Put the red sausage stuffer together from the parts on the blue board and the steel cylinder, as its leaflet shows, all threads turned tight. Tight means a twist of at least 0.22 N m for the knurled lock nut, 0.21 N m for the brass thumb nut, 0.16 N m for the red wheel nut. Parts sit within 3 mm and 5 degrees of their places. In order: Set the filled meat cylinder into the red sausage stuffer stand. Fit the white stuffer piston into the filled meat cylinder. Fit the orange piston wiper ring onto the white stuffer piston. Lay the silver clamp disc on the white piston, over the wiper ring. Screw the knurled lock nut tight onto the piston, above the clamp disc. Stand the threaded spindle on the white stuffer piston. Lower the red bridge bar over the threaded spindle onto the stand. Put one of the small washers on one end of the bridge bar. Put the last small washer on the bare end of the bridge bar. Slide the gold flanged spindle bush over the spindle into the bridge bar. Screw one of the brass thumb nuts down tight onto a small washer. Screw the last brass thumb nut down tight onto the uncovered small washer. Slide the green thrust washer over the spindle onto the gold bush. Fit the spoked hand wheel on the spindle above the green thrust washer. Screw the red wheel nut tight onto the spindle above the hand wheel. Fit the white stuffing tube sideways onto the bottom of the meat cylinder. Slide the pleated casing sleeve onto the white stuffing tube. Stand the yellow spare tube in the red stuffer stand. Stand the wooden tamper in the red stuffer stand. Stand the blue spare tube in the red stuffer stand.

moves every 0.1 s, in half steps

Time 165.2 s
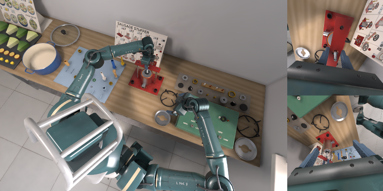C570 R546692309473591532439510421110e570648218 L510713385504600498537500593036e437661362

L503502503
L500500503
hold
hold
L500500503
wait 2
L500502503
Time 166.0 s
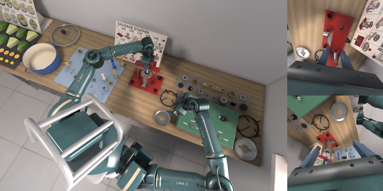C570 R546692309473591532439510421110e570648218 L510713385505600498537500593036e436661363

L500506503
L500508503
L500506503
hold
hold
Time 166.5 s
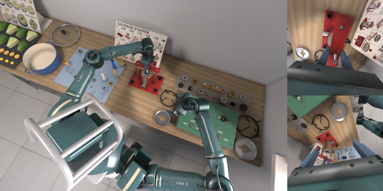C570 R546692309473591532439510421110e570648218 L510715385505600498537500593036e436662363

hold
L501510504
L503518506
L503518506
L501512507
L501508507
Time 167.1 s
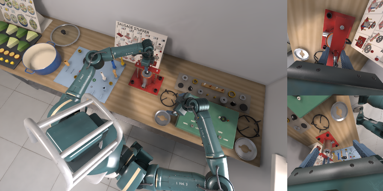C570 R546692309473591532439510421110e570648218 L510718385505600497537501593036e436664363

hold
hold
L501502507500500497511
hold
hold
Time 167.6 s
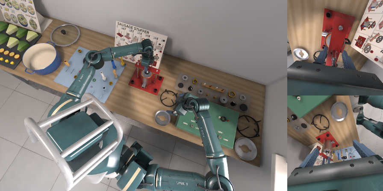C570 R546692310473591532439510421110e570648218 L510719386506600497537501593047e436664363

hold
L501490499
L500474500
L500452500
L500432500
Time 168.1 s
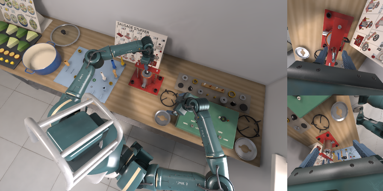C570 R546692310473591532439510421110e570648218 L510713386506600497537500593047e436662363

L501420499
L500422497
L499442499
L500472500
hold
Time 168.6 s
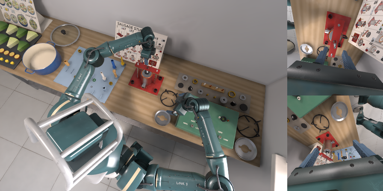C570 R546692309473591532439510421110e570648218 L510697386506600497537500593047e438654360

hold
hold
L469500497501502501500
L435500493
L408512491501500501500e396494533
L400528488501500501480
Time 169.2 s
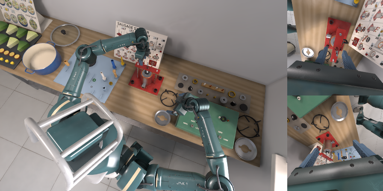C570 R546692310473591532439510421110e570648218 L499698384505600498538499593047e425653365

L397540485
L396544487
L396546487500500503500
L396546487
L397546485
